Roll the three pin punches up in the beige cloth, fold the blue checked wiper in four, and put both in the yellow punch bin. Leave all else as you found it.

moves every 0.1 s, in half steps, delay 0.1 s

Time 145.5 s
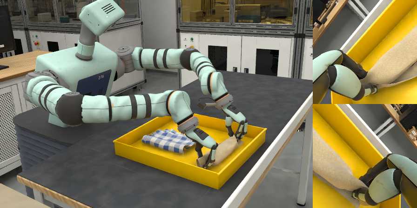C520 R528630474500600500579500439000t513525605i518538604m503538605e435580474 L559630514500600500421500561001t513474605i518461604m506460605e530579603

Rt503532486m502491494 Lt503468486i497519489
Rt502521493i499494497m501501499 Lt502479492i499508496m498501498
R498494502t500499500i501519504m500520502 L498494502t500502499i500485502m498483501
Rt499483500i502532502m500528501 Lt500518500i501469502m499471501
R498494502t499478500i498532500m500530499 L498494502t499523500i498469500m499475500
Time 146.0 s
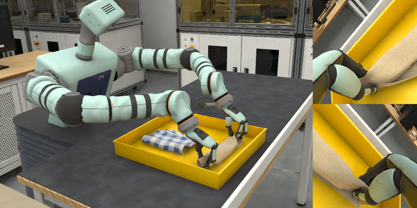C520 R528630474500600500579500439002t513527604i519541605m503543606e435580474 L559630514500600500421500561002t513472604i519459605m504456605e530579603

R498494502i498520498m501518499 L498494502i498478498m500484499
R498492502t500492499m500509499 L498492502t500509499i499491498m500492499
Lt500502500i500497500
R498490502m500501500 L498490502
R498486502 L498486502i500501500
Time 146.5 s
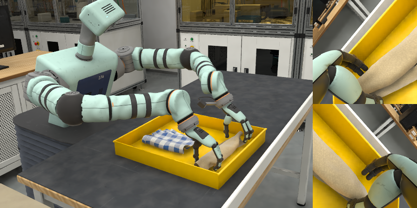C520 R528629474500600500579500439052t512507604i518572605m503572605e435580474 L559629514500600500421500561053t513494604i518427605m504429605e530578604

R498480502 L498480502i500501500
R498470502 L496470502
R496446502 L498446502
R492426500 L498426506
R478414496 L496414522
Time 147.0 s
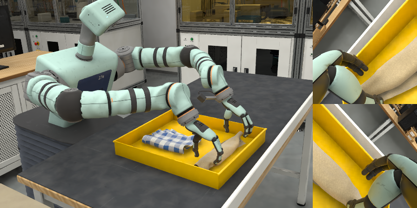C520 R528622474500600500579500439053t512506604i518572605m503572605e435577474 L559622514500600500421500561053t512493605i518428605m504428605e529575604

R464410492 L494410538
R452412490 L494412552
R444418486 L494420558
R448432486 L496430554e502464540
R458446490 L498446542
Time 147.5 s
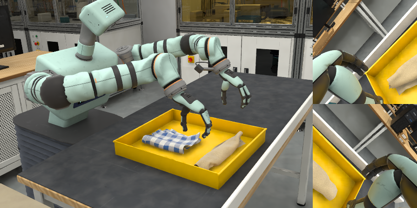C520 R518599472501600500579499439053t512506604i518572605m503572605e426566471 L558600525501600500421501561053t512493605i518428605m504428605e531564614

R476468494 L498468524
R492488498
L500496502
hold
hold
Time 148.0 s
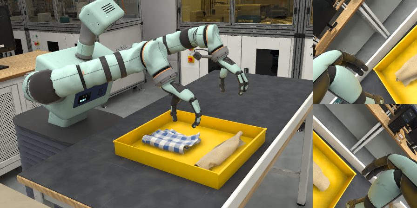C520 R513593470500600500579500439053t512506604i518572605m503572605e421562470 L558593530500600500421500561053t512493605i518428605m504428605e531560619

hold
hold
R498496502 L498496502
hold
hold
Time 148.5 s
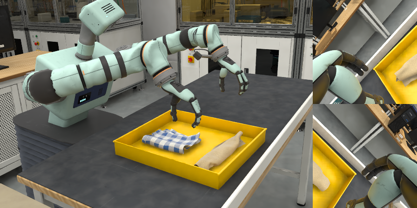C520 R513592470500600500579500439053t512506604i518572605m503572605e421562470 L558592530500600500421500561053t512493605i518428605m504428605e531559619

hold
hold
hold
hold
hold
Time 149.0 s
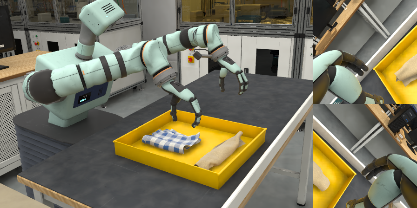C520 R512592470500600500579500439053t512506604i518572605m503572605e421562470 L557592530500600500421500561053t512493605i518428605m504428605e531559619

done
